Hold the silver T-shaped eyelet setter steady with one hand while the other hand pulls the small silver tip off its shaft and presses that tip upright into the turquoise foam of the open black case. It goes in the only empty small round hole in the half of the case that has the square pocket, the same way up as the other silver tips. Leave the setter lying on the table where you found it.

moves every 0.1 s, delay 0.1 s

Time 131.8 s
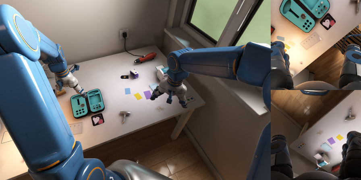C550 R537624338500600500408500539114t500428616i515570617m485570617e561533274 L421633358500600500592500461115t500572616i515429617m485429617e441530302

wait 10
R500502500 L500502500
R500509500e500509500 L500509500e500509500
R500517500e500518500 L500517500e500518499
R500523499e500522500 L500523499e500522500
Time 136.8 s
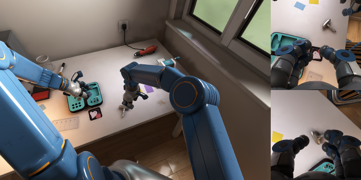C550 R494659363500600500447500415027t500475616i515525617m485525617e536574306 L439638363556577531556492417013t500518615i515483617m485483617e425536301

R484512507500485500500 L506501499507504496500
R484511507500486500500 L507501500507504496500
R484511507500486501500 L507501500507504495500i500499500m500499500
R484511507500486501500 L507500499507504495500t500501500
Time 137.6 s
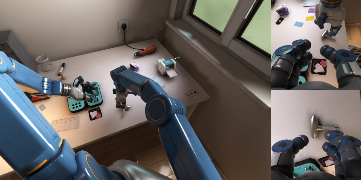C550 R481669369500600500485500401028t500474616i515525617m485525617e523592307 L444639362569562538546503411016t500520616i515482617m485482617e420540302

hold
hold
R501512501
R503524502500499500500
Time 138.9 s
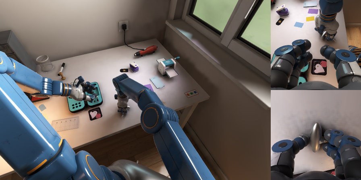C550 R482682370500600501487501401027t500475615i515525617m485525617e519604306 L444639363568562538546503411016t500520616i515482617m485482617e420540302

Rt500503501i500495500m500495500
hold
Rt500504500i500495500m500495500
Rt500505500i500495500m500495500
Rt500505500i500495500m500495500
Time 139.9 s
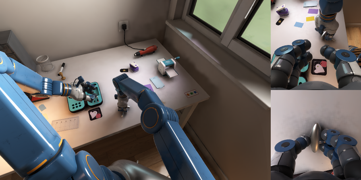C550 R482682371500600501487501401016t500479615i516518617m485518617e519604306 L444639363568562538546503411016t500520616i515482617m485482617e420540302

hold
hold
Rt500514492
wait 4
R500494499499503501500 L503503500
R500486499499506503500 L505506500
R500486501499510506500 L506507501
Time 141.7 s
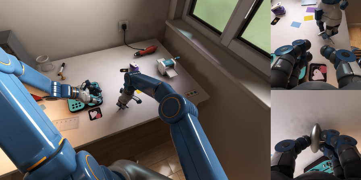C550 R483675371473596497444482419015t500480615i515518617m484518617e534596309 L450647364569562538546503411016t500520616i515482617m485482617e419545306

R501496500493515508500 L505507501
R500495500493515508500 L505507501
R501496499492514508500 L506507501
R501496499492514508500 L506506501
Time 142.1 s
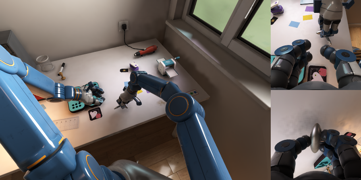C550 R483673371461592494430466437015t500480615i515518617m484518617e539597310 L453650364569562538546503411016t500520616i515482617m485482617e418547308

R501497500492514508500 L505506501
R501496500491513508500 L506507500
R501496500490513508500 L506507500
R501496500490513507500 L505507501
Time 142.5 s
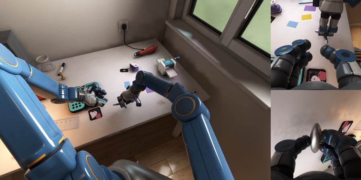C550 R484672371448585492424450458015t500480615i515518617m484518617e544599310 L455653365569562538546503411016t500520616i515482617m485482617e418549310

R500496499490513507500 L506507501
R501496499489513508500 L506506501
R501497500489511507500 L505506501
R501498500494506504500
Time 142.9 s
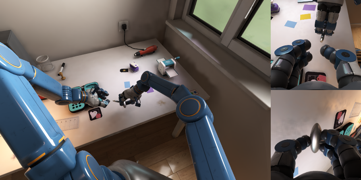C550 R484671371437577490425436483015t500480615i515518617m484518617e549601310 L458656365569562538546503411016t500520616i515482617m485482617e417552312

L500501500
hold
R500499500500500500500
hold
L500500500501501500500
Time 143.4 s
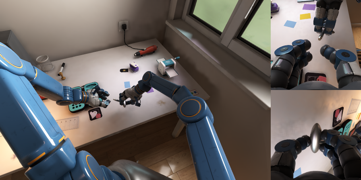C550 R484670371435575489426434488015t500480615i515518617m484518617e549602310 L458657366568562538546503411016t500520616i515482617m485482617e417553313

L501500500506505500500
L502501501510510501500
L503502501512511502500
L503502501513511502500
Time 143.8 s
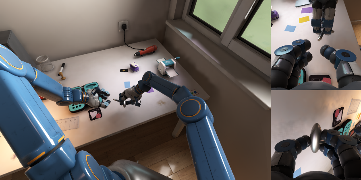C550 R484670371435575489426434488015t500480615i515518617m484518617e549603310 L459658366572559537537513408016t500520616i515482617m485482617e416555313

L502501501513511502500
L502501501513511502500
L503502501513510502500
L503502501514510502500
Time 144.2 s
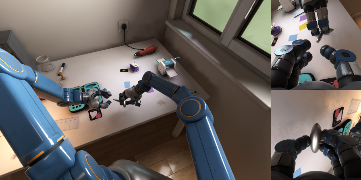C550 R484670371435575489426434488015t500480615i515518617m484518617e549602310 L460659367576554536520533408016t500520616i515482617m485482617e413559314

Ri500488493m501488493 L503501501514510502500
L502501501513510502500
L502502501514509501500
L503502501514509501500
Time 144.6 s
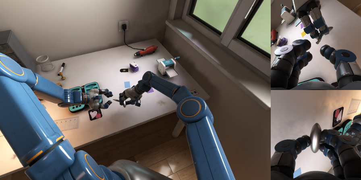C550 R484670371435575489426434488015t500480615i516518617m485518617e549602310 L461659367580549535505552415016t500520616i515482617m485482617e411563315

L502501502514509502500
L502501501514509502500
L503502501514508501500
L504503502513507501500
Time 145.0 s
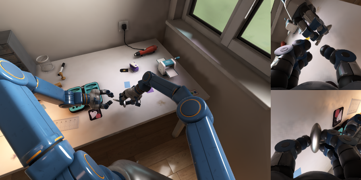C551 R482675365435575490426434488015t500480615i516518617m485518617e546607305 L460665363584543533492570429016t500520616i515482617m485482617e406572310

L505504501507504501500
L506503500
L504502500
L501500500500500500500
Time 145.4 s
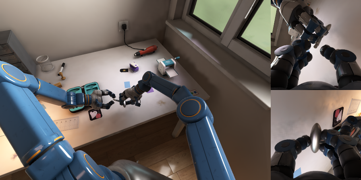C550 R484670371435575489426434488015t500480615i516518617m485518617e549603310 L465662368585541533489576436016t500520616i515482617m485482617e408571316

hold
hold
L501500500
hold
L501499499
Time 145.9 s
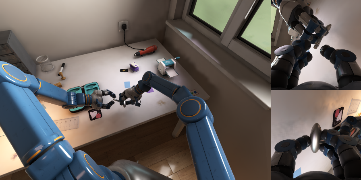C550 R484670371435575489426434488015t500480615i516518617m485518617e549603310 L465662369585541533489576436016t500520616i515482617m485482617e408571316

hold
hold
L500500500
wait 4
Lt500496500i500504500m500504500
hold
Lt500495500i500505500m500505500
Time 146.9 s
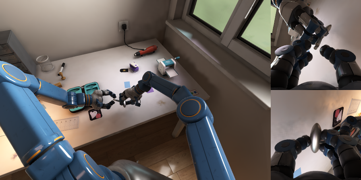C550 R484670371435575489426434488015t500480615i516518617m485518617e549603310 L465662368585541533489576436013t500519616i515483617m485483617e408571316

Lt500495500i500506502m500506502
Lt500495500i500506503m500506503
Lt500495500i500508501m500508501
Lt500495500
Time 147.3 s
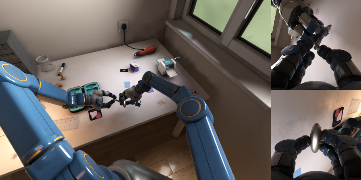C550 R484670371435575489426434488015t500480615i516518617m485518617e549603310 L465662368585541533489576436004t500513616i515487621m485487621e408571316

Lt500499500i500503499m500503499
Lt500498498i500504498m500503498
Lt500496496i500506497m500504498
Lt500494496i500507497m500504498
Li499506497
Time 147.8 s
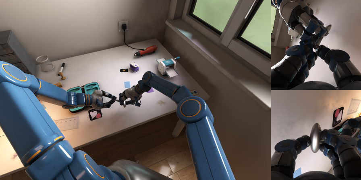C550 R484670371435575489426434488015t500480615i516518617m485518617e549603310 L465662368585541533489576436000t500511615i516490620m485493619e408571316

Lt500496498i498507497m500502499
hold
hold
L500500500t500498499i499503499
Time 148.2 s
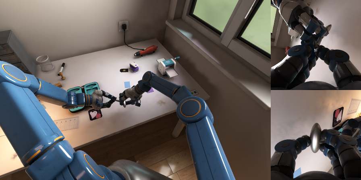C550 R484670371435575489426434488015t500480615i516518617m485518617e549603310 L465662369585541533489576436000t500510615i517491620m485495618e408571316

Lt500499500i500499500m500499500
Lt500501500i500498499m500498498
Lt500502499i499497497m500497498
Lt500503499i499496497m500495498
Lt500503500m500492501
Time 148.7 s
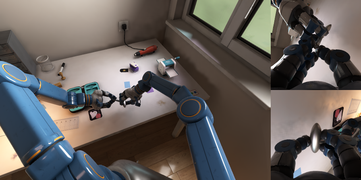C550 R484670371435575489426434488015t500480615i516518617m485518617e549603310 L465662369585541533489576436000t500511614i517490619m485494616e408571316

Lt500508501i499491499m500490501
hold
Li499495500m500494501
Lt500503501m500495501
